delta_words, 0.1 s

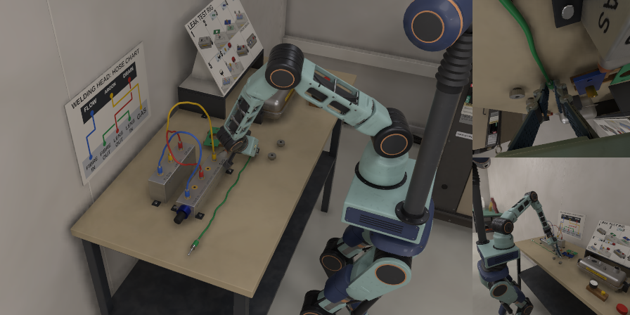R 64 1181 1497, 28 69 67, -92 0 38, 13. Base. Camera 1204, 0 63 78, 100 0 0

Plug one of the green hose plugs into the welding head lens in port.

R right 11 up 29 near 16 tipnear 1 cw 2 tipleft 3 close 13 B500500500
